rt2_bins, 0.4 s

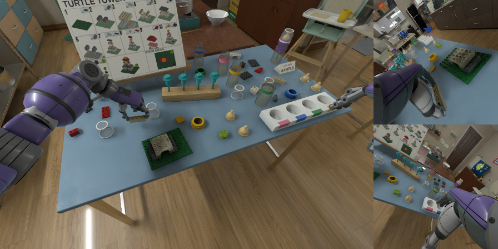R 387 -370 1022, 0 0 -100, 100 8 0, 96, tips 15 -12 123, 21 106 124, 4 106 125, -13 107 122. L 581 194 818, 0 0 -100, -16 99 0, 38, tips 15 -10 124, 15 -83 126, 6 -44 68, -10 -40 60. Base. Head 0 52. Camera 159 0 1313, 61 0 -79, 0 -100 0

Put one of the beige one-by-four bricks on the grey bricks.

0 128 128 128 128 128 128 0 128 128 128 128 128 128 128 128 128 128 128 128 125 126 131 128 128 141 192 128 128 128 128 128 128 128 128 126 128 127 126 128 128 128 128 128
